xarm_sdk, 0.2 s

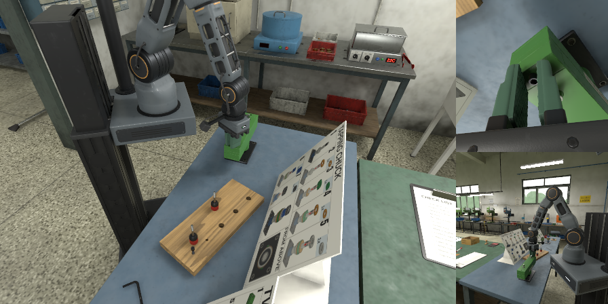R 284 -225 121, 0 0 -100, -41 91 0, 13. Base. Camera 80 -898 645, 21 75 -63, 97 -26 1
arm.set_servo_cartesian([283.8, -225.0, 121.0, -179.9, 0.2, -155.8])
arm.set_gripper_position(120)
base.move(0.0, 0.0, 0.0)

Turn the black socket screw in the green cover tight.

arm.set_servo_cartesian([284.0, -224.9, 121.2, -179.7, -0.2, -126.3])
